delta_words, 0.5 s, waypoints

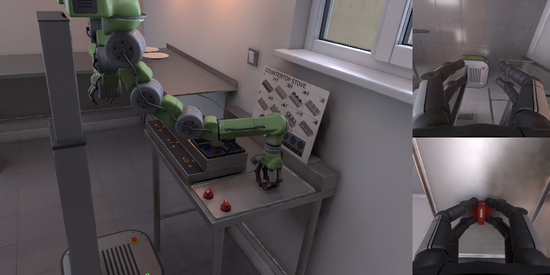R 272 711 1090, 0 100 0, -49 0 87, 11, tips 20 -12 145, 18 15 145, -18 13 145, -18 -14 145. L -513 608 1660, 0 100 0, 88 0 48, 60, tips 18 38 147, 18 -38 146, -18 -38 146, -18 38 146. Base. Camera 728, 2 43 90, 100 -5 0

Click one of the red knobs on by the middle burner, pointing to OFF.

R left 16 up 59 away 10 ccw 8 close 11t498526486i500464478m500465477r500535478 L right 0 open 1t500500500i500499501m500499501r500501501 B500500500
